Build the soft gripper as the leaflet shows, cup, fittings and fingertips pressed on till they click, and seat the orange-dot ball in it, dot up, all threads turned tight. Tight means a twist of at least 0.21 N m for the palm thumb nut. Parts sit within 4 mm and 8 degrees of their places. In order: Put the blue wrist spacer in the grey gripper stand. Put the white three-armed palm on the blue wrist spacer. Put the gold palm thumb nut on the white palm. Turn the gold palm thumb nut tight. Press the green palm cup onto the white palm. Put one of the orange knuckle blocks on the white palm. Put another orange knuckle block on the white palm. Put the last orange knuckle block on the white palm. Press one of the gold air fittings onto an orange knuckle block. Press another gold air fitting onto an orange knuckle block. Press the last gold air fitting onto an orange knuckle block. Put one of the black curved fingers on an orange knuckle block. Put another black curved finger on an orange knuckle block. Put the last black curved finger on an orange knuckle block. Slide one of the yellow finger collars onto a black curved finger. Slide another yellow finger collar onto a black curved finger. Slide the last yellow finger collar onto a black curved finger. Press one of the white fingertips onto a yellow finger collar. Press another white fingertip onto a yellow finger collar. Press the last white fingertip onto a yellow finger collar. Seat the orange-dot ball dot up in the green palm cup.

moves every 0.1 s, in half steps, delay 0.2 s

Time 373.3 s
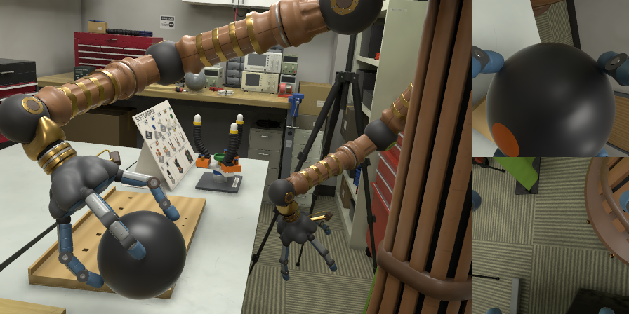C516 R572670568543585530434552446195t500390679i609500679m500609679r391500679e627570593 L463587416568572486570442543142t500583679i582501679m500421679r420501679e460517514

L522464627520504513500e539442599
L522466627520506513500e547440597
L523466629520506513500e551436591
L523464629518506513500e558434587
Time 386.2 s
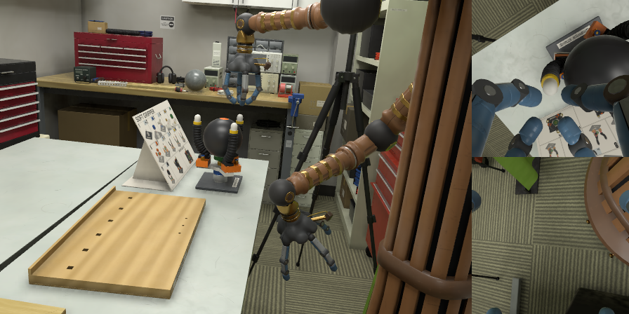C516 R573670568542585530434552446195t500390679i609500679m500609679r391500679e627570593 L509560660500600500514500401038t500531677i527500677m500473677r474500677e586475589

L519424472498500501500t500509500r487500500e522460490
L523432464
L520450469
L514470477
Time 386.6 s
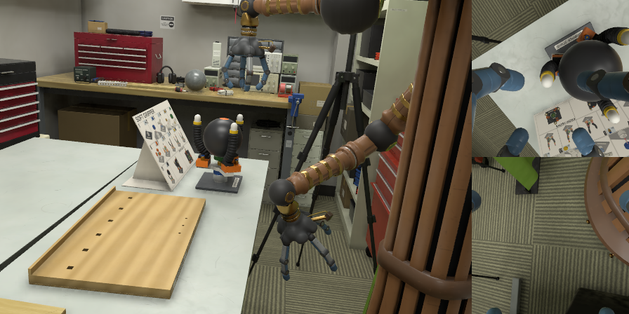C516 R573670568542585530434552446195t500390679i609500679m500609679r391500679e627571593 L512542655500600501514501401088t500554679i554500679m500446679r446500679e591466587

L507488490
L501496496
hold
hold
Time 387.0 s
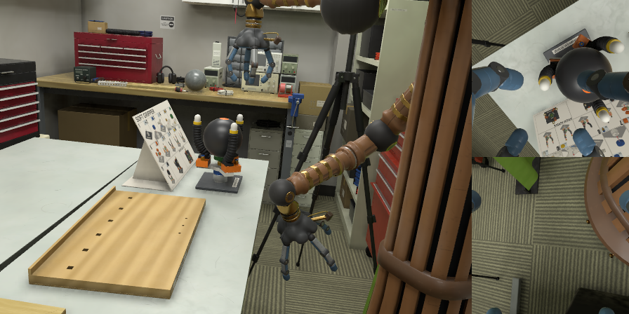C516 R573670568542585530434552446195t500390679i609500679m500609679r391500679e627571593 L515537651500600500514500401089t500555679i555500679m500446679r446500679e596462584

hold
hold
hold
hold
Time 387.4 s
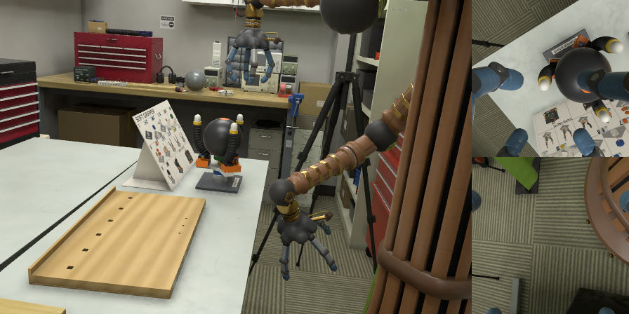C516 R573670568542586530434552446195t500390679i609500679m500609679r391500679e627571593 L515537651500600500514500401089t500555679i555500679m500446679r446500679e596462584

hold
hold
hold
hold
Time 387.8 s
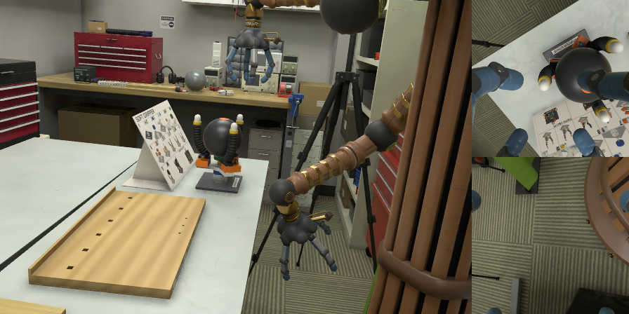C516 R573670568542586530434552446195t500390679i609500679m500609679r391500679e627571593 L515537651500600500514500401089t500555679i555500679m500446679r446500679e596462584

done
